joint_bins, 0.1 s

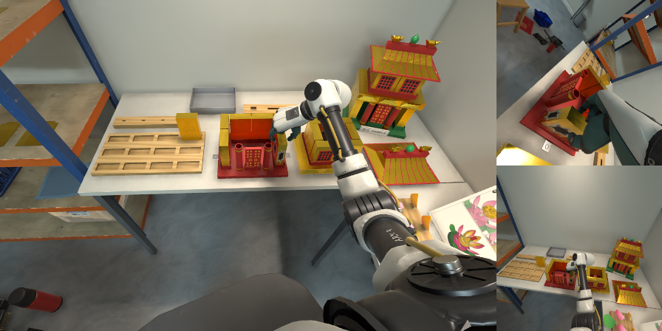R joints 31 30 86 59 -89 -71, 550 -339 129, 25 -8 -97, 33 94 0, 23, tips 15 20 124, 15 74 125, 7 43 74, -10 40 66, -22 39 59. Torso joints 339. Base. Camera 83 -32 692, 56 -23 -79, -36 -93 1

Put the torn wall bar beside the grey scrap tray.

128 128 128 128 128 128 45 128 128 128 128 128 128 128 128 128 128 128 128 128 128 128 128 128 128 128
